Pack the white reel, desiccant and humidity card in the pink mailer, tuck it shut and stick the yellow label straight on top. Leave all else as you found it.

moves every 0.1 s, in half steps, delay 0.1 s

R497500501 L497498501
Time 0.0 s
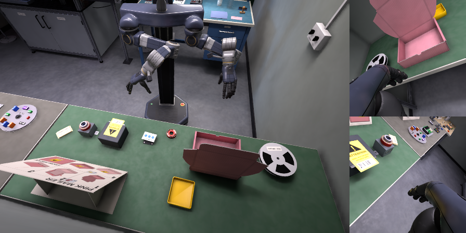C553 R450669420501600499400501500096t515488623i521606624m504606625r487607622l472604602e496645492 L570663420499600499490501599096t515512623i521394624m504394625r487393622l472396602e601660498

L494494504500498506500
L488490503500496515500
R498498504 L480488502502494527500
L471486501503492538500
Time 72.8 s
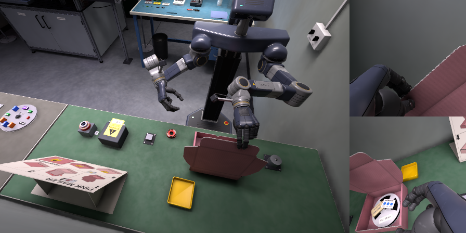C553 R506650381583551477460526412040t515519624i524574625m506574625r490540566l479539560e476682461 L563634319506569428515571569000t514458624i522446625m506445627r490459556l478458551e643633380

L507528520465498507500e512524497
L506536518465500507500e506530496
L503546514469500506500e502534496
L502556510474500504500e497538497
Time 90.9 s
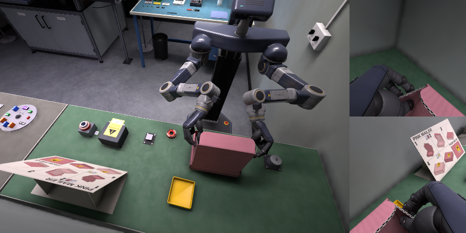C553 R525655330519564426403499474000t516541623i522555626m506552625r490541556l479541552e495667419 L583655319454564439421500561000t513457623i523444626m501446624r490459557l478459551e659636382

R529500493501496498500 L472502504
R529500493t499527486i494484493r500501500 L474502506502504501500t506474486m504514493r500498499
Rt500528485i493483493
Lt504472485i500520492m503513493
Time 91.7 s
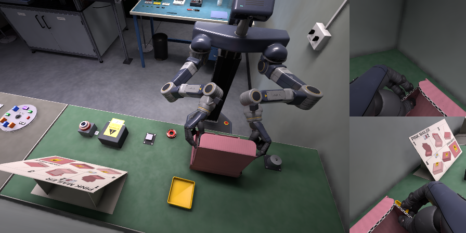C553 R526655329518565426403500477000t520541623i527556626m506552625r490543556l478541551e496666418 L581655318456565438419501559000t518456623i526441626m503446625r490457556l478458551e656636381

R529500499500488500500t500513495i497491497m500493497 L476500511501510503500t500487495i497510497m501507497
R532500501500486500500t500499500i500501500m500501500 L473500512499514502500t499500500i499500500m500499500
R534500501500484500500t499498500i500501500m500501500 L470500514499516502500t499502500i500499500m500499500
R532498502498482499500t499496500i500499499m499501499e497500503 L474498515501518503500t499504500i500501499m500499499
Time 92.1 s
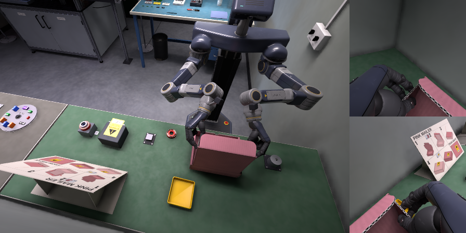C553 R528655329520565427404500473007t521540623i528565628m506557626r490543556l478541551e497667418 L579655319453564439421501562005t518457623i526432628m503441626r490457556l478458551e656637381

R525498502498482499500t499496500i499497498m500501498 L479498515502518501500t499505500i500503498m500500498
R523498503500484500500t498491500i498499497m500507498r500499502l500499501 L482500512500516500500t499511501i499503498m500494499r500502502l500501502
R523500503500484500500t496481500i497506497m500518499r500499504l500499503 L482500512500516500500t498522501i498498497m500484499r500501504l501503503
R520500504500484500500t496484501i497503497m500518500l501497504 L482500512500516500500t498518501i497501496m503481499r500502507l501502505
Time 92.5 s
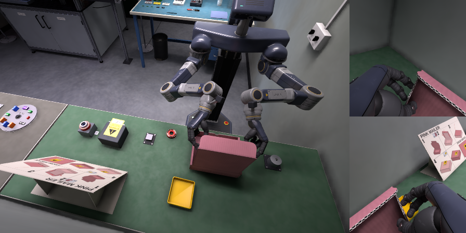C553 R531655330527564428406500465029t518528624i527578627m506565624r490542558l478541552e495667419 L577655321448564444427500568028t517470624i526420627m503433625r490458558l478460553e658637382

R517500505500484500500t497491501i496497497m500510501r500499506l501499505 L486500513500516500500i497506496m503490500l500501503
R516500504500486500500i496492497m500502500r500499505 L488498512500514500500t499503500i498510497m503500500r500500503l500500502e510502502
R515500506500486500500i497489498m500499500r500499505l500500502 L486498512502514501500i499514498m501504501r500500502l500500502e512498503
R515500506500484500500i499486499r500500502l500500502 L486498513500516500500i500516499r500500502l501501502
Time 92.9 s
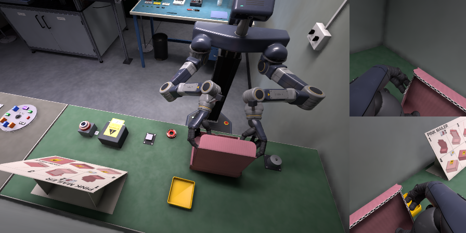C553 R533655331532564430409500458046t516519625i521584624m506575625r490540564l479539557e494668421 L576655322444564448432500573046t515481624i522415624m506424625r490459563l478461557e661637382

R516500504500484500500i501484499r500500502 L485500515500516500500i500518499l500500502
R517500505502486501500i501482499r500500501l500500502 L483500515499516502500i500520499m501503500r500500502l500500502
R516500504500488500500i501480499 Li500523498r500501501
R504500502500494500500i500490500 Li501512499r500501501
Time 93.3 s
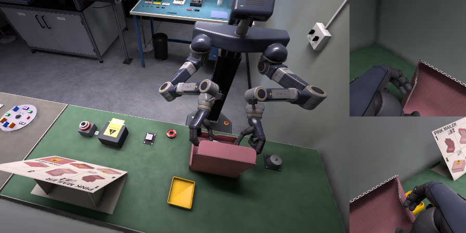C553 R536655332537564433413500451037t515519625i522568623m506575625r490540566l478539559e493669422 L574655324440564452438500578036t515481624i522433623m507427626r490459566l478461559e663638383

Ri501502502 L499500502503502499500i501500501m500499500
Ri502508502 Li501491502
Ri502508501l501500500 Li501490502
R501498503 Li501493501
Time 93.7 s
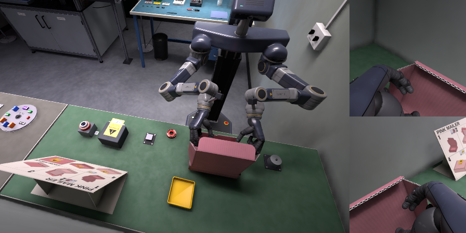C553 R535655332538564433413500450039t515520625i524572625m506575625r490540566l478539560e493669422 L573655324440565453439500579038t515480624i523429625m507426626r490460566l478461559e663638383

Ri500502500
hold
L504498502
hold
hold
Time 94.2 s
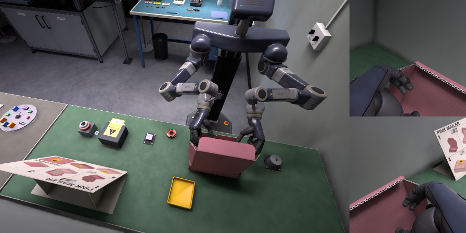C553 R535655332538564433413500450040t515520625i524574625m506575625r490540566l479539560e493669422 L574655324440565453438500579039t515480624i524426625m507426626r490460566l478461559e663638383

hold
R481496529503500499500t500492499i500509500m501508500 L526496520502500501500t500508500i500492500m500492500
R457492551507498499500t500483499i500517500m501516500e466504533 L558492531504502500500t500517500i500483500m500484500e555498519
R426486551507486503500t500477500i500522500m500522500e448504556 L587486520505514493500t500523500i500478500m500478499e593500537
